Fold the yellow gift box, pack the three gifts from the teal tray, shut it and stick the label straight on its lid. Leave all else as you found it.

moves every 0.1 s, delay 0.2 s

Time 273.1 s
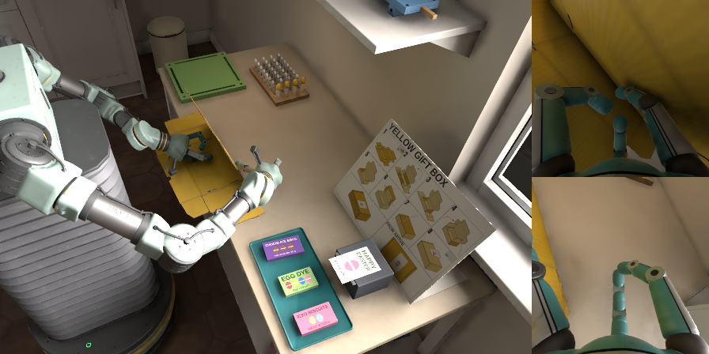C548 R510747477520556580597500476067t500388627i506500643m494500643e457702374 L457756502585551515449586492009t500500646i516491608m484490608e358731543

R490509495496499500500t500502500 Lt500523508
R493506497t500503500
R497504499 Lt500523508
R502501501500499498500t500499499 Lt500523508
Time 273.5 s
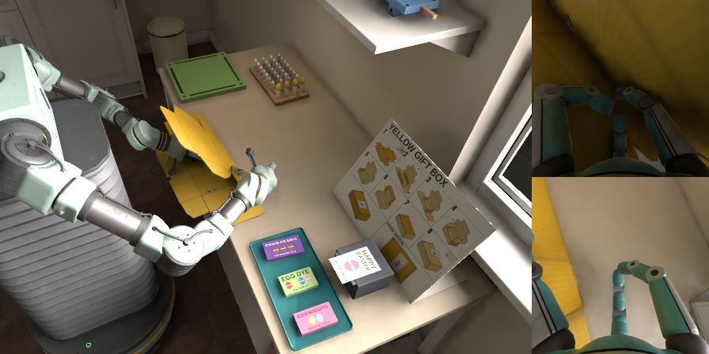C548 R506750475518560578597501476065t500391628i506500643m494500643e456701373 L457756502585551515449586492009t500500646i516491608m484491608e358731543

R513494506503499497500t500495498 Lt500522507m499500500
R524488512507499496500
R531487515509501496500t500495498
R531492514509503496500t500495497 L495514498499500500500t500522508
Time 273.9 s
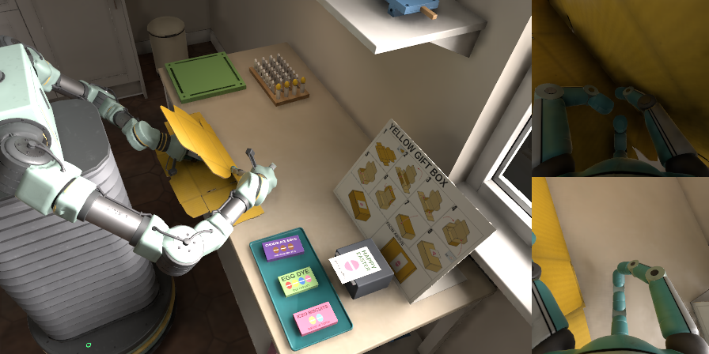C548 R509749476518559579597501477066t500389627i506500643m494500643e457702376 L457756502584551515449586492009t500499646i516491608m484491608e358731543

R527498511507504497500t500497498 Lt500521508
R523502507505504498500t500501500
R520504502504503499500t500501500
R517506497503502498500t500502501 L496513498
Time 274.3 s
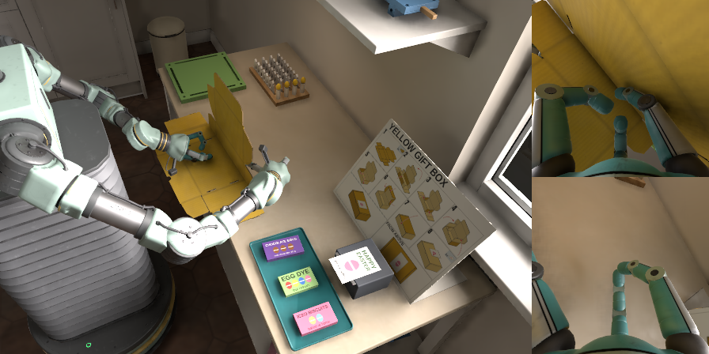C548 R520747482523549584596500474069t500385625i506500643m494500643e456706385 L457756502584552515449586491010t500499646i516491608m483491608e358731543

R515505490503502497500t500503501
R514503482503501496500
R519498467502500493500t500503501 Lt500521507
R524493454501500489500t500500499
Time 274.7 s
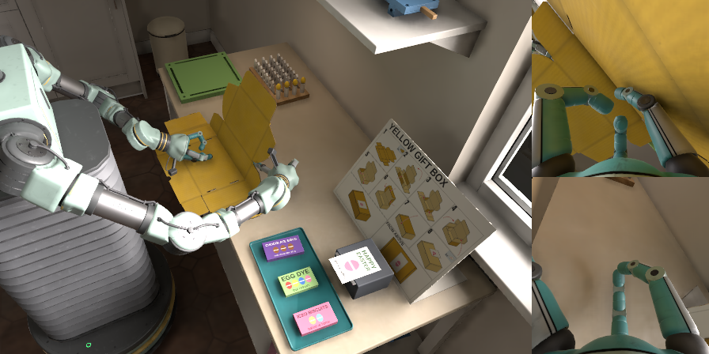C548 R526749480526545585596499471066t500389627i506500643m494500643e455709389 L457756502584552515449586491010t500499646i516491608m483491608e358731543

R525489451500499485500t500498499
R520486459500496484500 Lt500521507
R507482477500492482500
R491479493500487481500 Lt500520507
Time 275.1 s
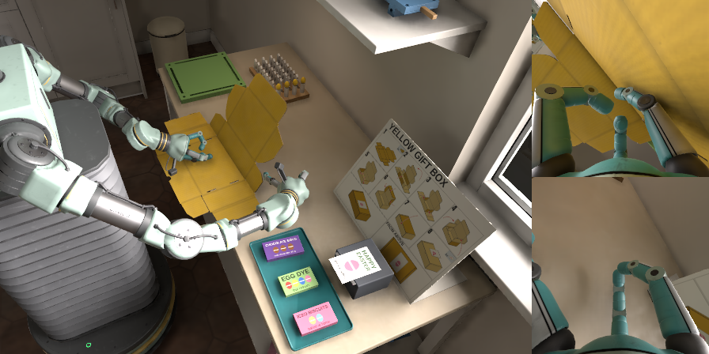C548 R535746465531539586595486472066t500389627i506500643m494500643e455709384 L457756502584552515449586491010t500498645i516491608m483491608e358731543

R471474504500481478500
R458470507499476475500e492504478
R451469508499473473500e492503478
R450472510499472474500e495501484
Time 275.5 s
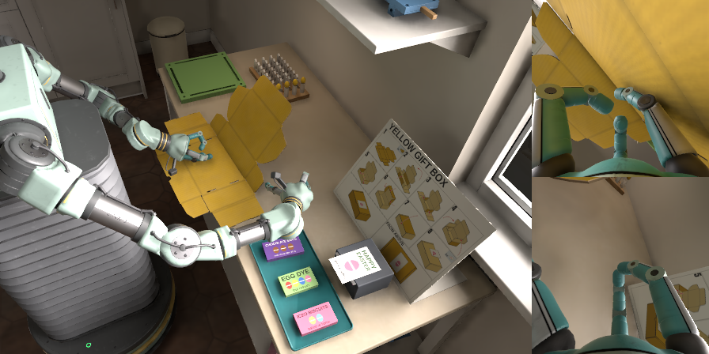C548 R531738462524531592592462489067t500388626i506500643m494500643e452710378 L457756502584552515449585491010t500498645i516491608m483491608e358731543

R452476514499472474500
R453479519499472473500
R450482524499471472500 Lt500520508
R445484529499469470500
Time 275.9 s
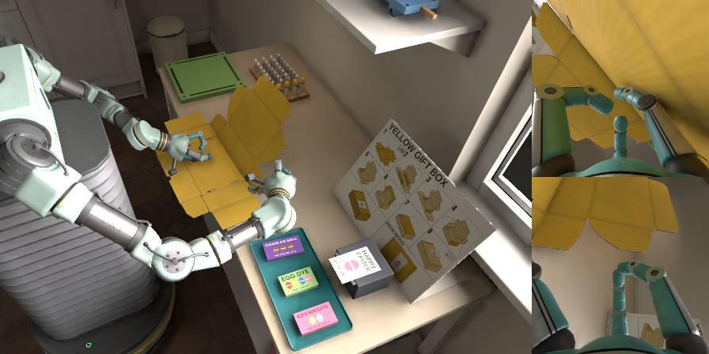C548 R512728465501528596572433519067t500388626i506500643m494500643e451711373 L457756502584552515449585491010t500498645i516491608m483491608e358731543

R440487531499468469500
R437491531499468469500
R437496530499470471500
R441499529499473473500
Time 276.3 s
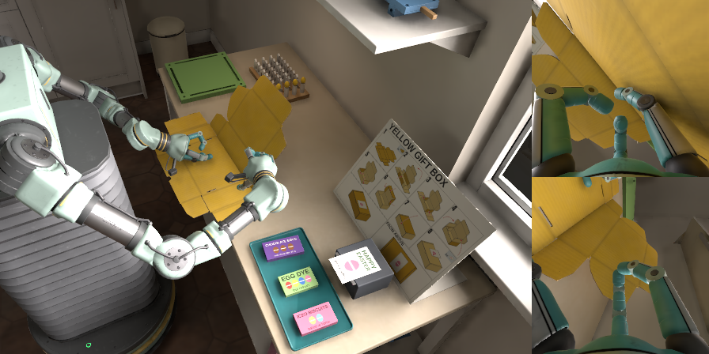C548 R490723475475533591529413539067t500388626i506500643m494500643e451712377 L457756502584552515449586491010t500498646i516491608m483491608e358731543

R449502529499478478500
R457504528499483483500
R467507529499490490500
R476509531500495495500
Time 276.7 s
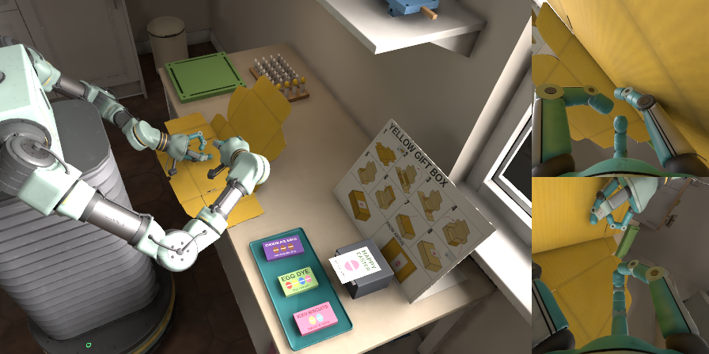C548 R469724484460544580486410542067t500388626i506500643m494500643e451714384 L457756502584552515449586491010t500498646i516491608m483491608e358731543

R482515533500498499500
R485519531
R490521522 Lt500520507
R495518511
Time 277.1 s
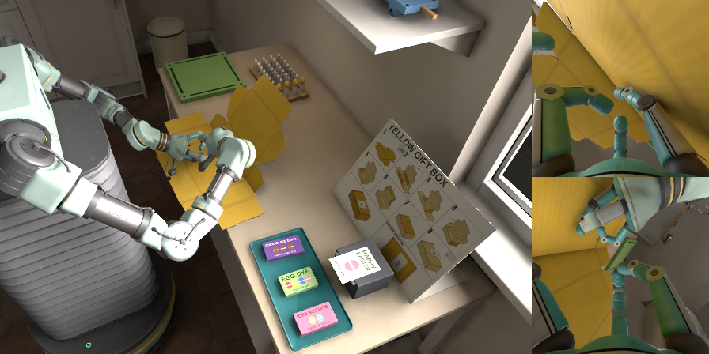C548 R459728495457547577477412541067t500388626i506500643m494500643e449717393 L457756502584552515449586491010t500498646i516491608m483491608e358731543

R499516503
R499515501
R499514500 Lt500520507
R499515500
